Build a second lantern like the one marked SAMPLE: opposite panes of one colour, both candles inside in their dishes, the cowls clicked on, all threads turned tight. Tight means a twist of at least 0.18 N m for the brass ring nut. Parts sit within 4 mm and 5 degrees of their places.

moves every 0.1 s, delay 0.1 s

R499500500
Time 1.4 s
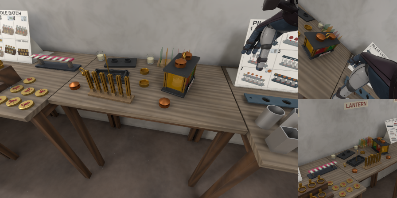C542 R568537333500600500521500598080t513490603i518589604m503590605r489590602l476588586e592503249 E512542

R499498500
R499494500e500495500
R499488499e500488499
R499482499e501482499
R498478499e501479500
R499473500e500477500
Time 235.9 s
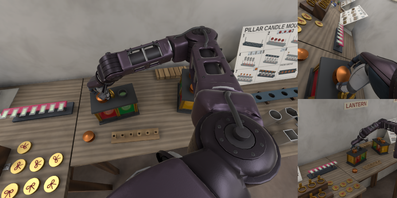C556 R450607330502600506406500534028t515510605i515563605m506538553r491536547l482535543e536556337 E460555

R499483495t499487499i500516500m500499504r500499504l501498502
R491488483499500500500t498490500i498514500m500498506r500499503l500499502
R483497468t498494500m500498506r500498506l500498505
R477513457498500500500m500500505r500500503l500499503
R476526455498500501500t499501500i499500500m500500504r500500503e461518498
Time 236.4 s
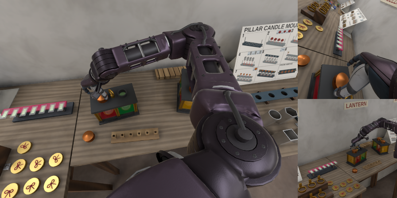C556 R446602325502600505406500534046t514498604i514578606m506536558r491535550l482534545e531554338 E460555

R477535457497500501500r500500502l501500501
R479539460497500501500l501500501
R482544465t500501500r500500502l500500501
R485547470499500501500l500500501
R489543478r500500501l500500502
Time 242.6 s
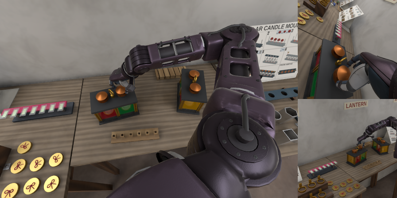C556 R470605336501600507406499534024t518514605i518564605m506537553r492536547l481535543e558552332 E460555

R499506499
R499506499
R499506499
R500506499
R500509499500500499500
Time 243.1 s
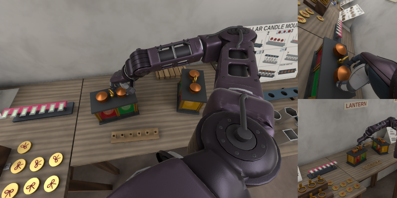C555 R470608336501600507406498534024t517514605i517564605m506537553r492536547l481535543e557553332 E460555

R500511499
R500513500t499530491
R499500500
hold
R499500501t500529492i499471491
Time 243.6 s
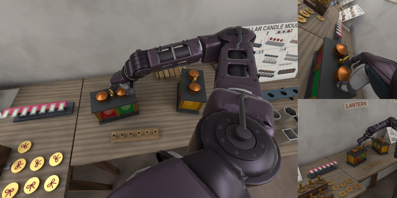C555 R470608337501600507406499534024t515514604i517564605m506537553r492536547l481535543e557554333 E460555

R500500500
hold
Rt501530491i505471490
R500499501
R500496501
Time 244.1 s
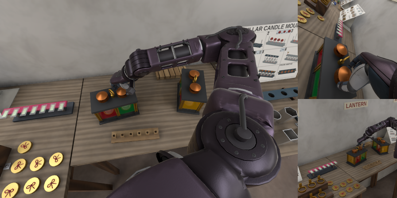C555 R470608336502600507406499534024t514513604i512563605m506537553r492536547l481535543e557554332 E460555

R500496499
R500496499
hold
Rt498530491
hold
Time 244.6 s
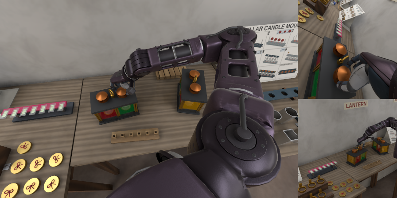C556 R470608336501600507406499534025t516513604i518563606m506537553r492536547l481535543e558553332 E460555

Rt499523494i499477493
R500495499t500508499i499492499
Rt500499500i500501500
R500494499t500497500i501503500
R500493498t500496500i501505500
R500489498t499486499i499515500m500499504r500500503l501498502
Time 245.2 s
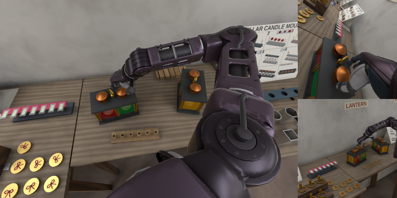C556 R470607336501600507406499534029t516510605i518566606m506537553r492536547l481535543e558553332 E460555

R500482499t498488500i497513500m500499506r500499503l501498503
R503472500t498493500i496508500m500499507r500498506l500499504
R509467500t498499500m500500505r500499503l500500503
R522470502i498499499r500500503
R535477505t499501500m500501502r500500502l500500501
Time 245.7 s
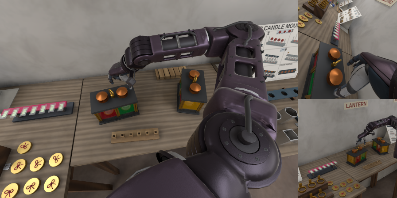C556 R472596337502600507406499534046t514499605i514579606m506536560r492534552l482533547e560550331 E460555

R544485507i499500499l500500501
R547490507r500500502l500500501
R547492507l500500501
R545493507r500500501l500500501
R538494506
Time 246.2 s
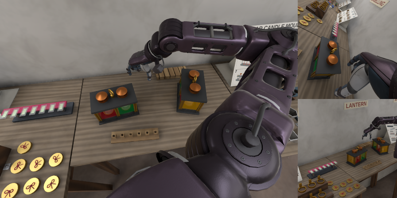C556 R492589340501600507406499534045t513500604i513579605m506537562r492534555l482533548e579548318 E460555

R529495505l501500501
R515497503
hold
hold
hold
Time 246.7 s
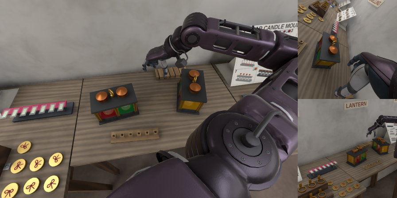C555 R504587342501600507406499534045t513500604i513579605m506537562r492534555l482533549e587549308 E460555

R499500499
hold
hold
hold
hold
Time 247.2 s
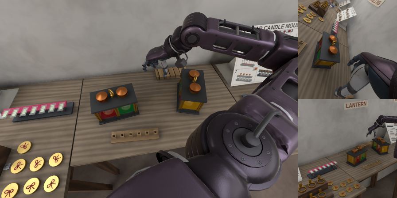C555 R504587342502600507406499534045t513500604i513579605m506537562r492534555l482533549e587549308 E460555

hold
hold
hold
hold
hold
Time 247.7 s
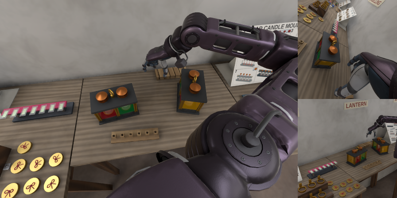C556 R504587342502600507406499534045t513500604i513579605m506537562r492534555l482533549e587549308 E460555

done
